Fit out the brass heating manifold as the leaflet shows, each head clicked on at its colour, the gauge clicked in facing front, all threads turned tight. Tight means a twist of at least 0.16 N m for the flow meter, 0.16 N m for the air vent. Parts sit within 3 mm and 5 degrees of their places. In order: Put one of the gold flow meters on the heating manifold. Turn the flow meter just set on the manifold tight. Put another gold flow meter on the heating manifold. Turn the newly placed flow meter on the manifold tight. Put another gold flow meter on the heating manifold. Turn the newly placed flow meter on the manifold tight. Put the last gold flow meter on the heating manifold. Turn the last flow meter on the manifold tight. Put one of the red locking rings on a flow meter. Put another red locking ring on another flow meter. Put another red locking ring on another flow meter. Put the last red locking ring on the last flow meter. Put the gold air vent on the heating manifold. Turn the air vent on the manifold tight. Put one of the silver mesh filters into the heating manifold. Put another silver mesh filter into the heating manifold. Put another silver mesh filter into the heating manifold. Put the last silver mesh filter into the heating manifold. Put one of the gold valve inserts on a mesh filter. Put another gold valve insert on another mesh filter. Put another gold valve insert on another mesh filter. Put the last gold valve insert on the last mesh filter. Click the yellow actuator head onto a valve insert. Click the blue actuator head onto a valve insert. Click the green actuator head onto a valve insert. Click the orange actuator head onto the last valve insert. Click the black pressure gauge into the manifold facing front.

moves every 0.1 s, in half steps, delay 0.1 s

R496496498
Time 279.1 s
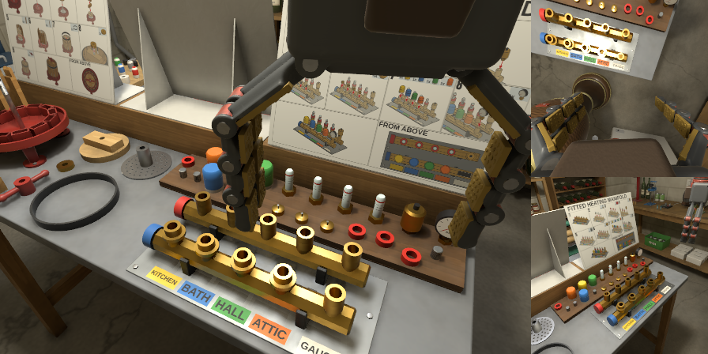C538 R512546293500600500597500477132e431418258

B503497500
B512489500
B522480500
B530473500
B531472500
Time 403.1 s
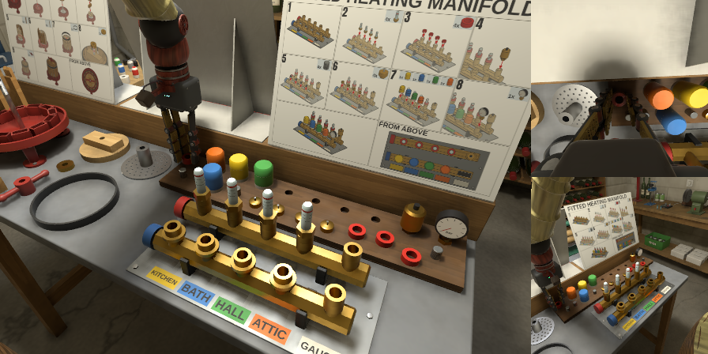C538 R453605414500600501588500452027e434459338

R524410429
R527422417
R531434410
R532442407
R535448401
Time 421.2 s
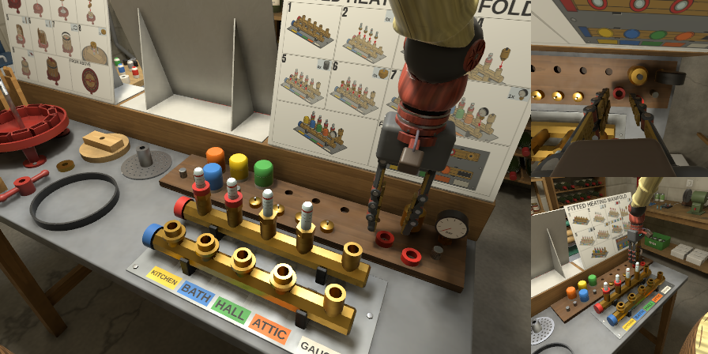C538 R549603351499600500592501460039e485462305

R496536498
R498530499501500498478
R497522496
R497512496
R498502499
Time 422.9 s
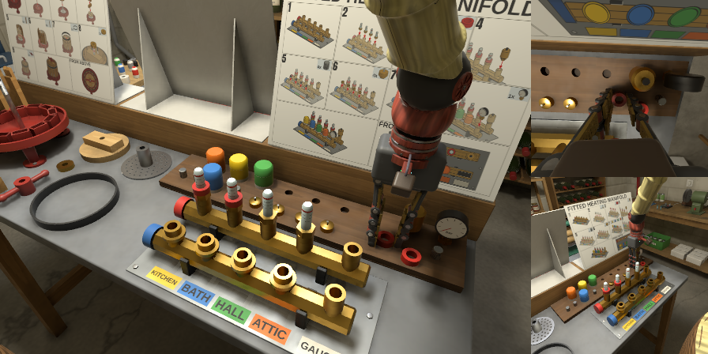C538 R549612351500600500592500460027e487467307

hold
R495474497
R492448498
R480416499
R464404496
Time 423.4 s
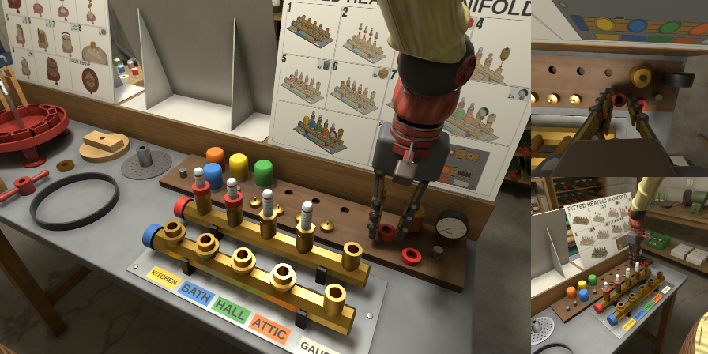C538 R548605351500600501592500460027e486464306

R446402496
R431410495499504502500
R418424495
R409436495499504502500
R398452495499504502500
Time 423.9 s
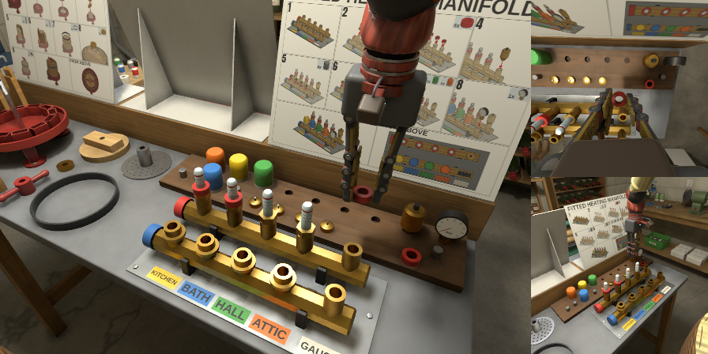C538 R530582350501600501591499458027e468442299

R394462495499506502500
R389472495498506504500
R391482496498506504500
R404494495499506502500
R425502494
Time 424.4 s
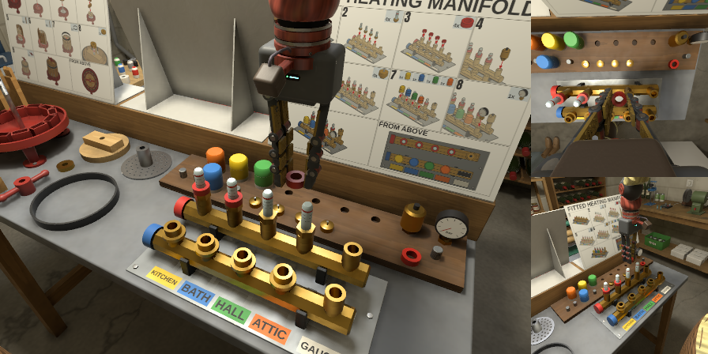C538 R504576350501600500588499453027e452432295

R455506496
R477510498
hold
R496502498
hold
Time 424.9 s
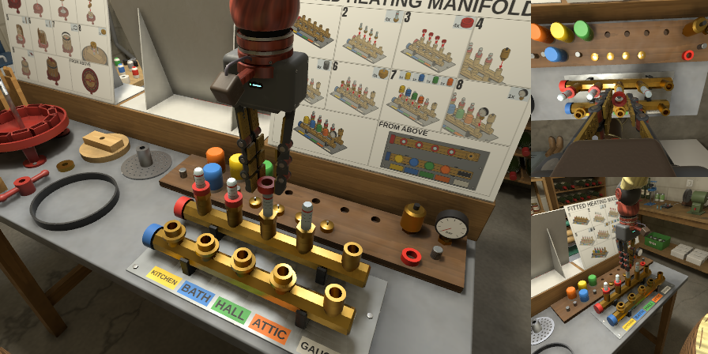C538 R498578350500600500588500453027e450431295

hold
hold
R498498499
R498502499
R498506499
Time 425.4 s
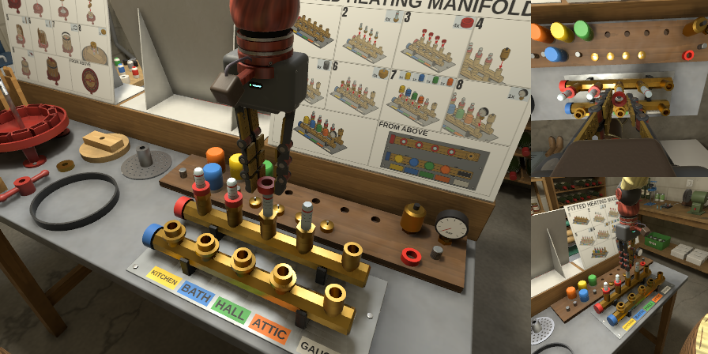C538 R498578349500600500588500453027e450431296

R498508499
R498508499
R498508499
R498508499
R496508498
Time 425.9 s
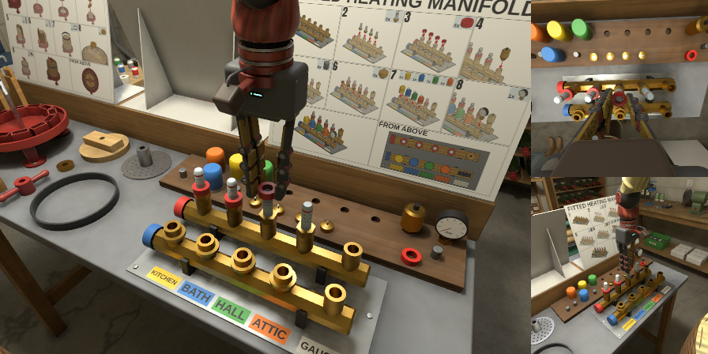C538 R498581350500600500588500453027e451433297

R497508496
R497508496
R498508499
R498508499
R498506499
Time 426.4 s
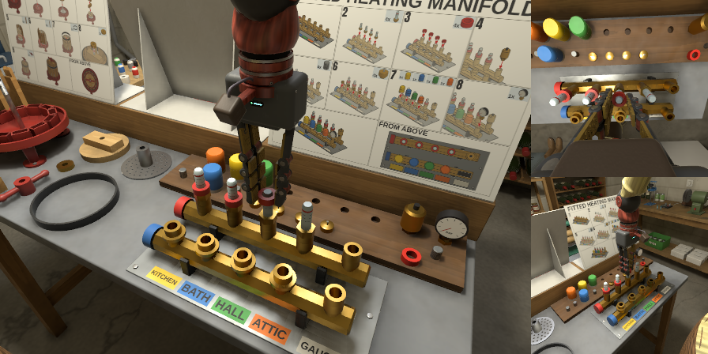C538 R498584350500600500588500453027e452434298

R496506498
R496508498
R497508496
R499508497
R498508499
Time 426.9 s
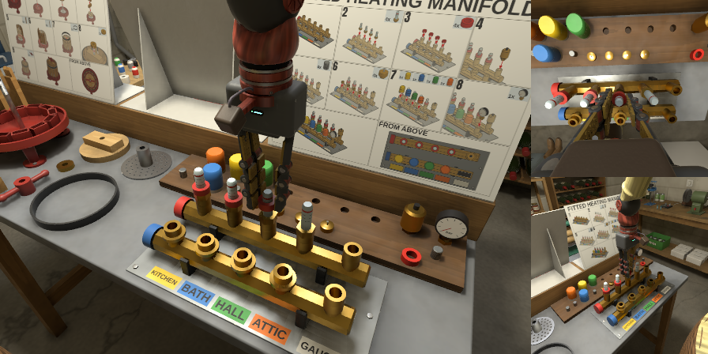C538 R498587349500600500588500453027e453436299

R498508499
R496508498
R496508498
R496508498
R498506499500500500513
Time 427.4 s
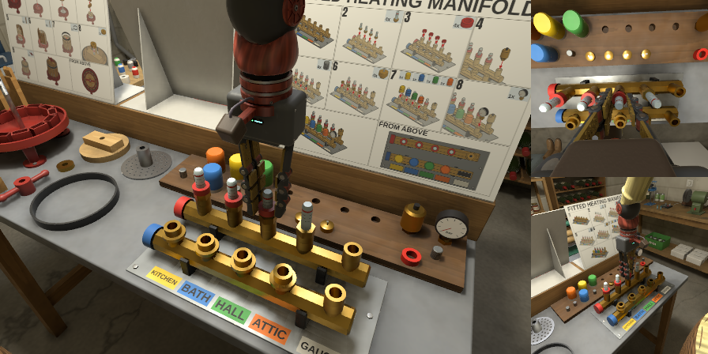C538 R498590350500600500588500453027e454437300

hold
hold
hold
hold
hold
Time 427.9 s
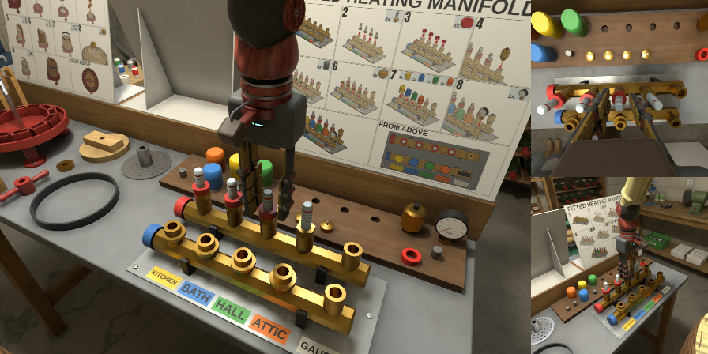C538 R498591350500600500588500453040e455438301

hold
hold
R499474497
R502448496
R516420495
R535414493
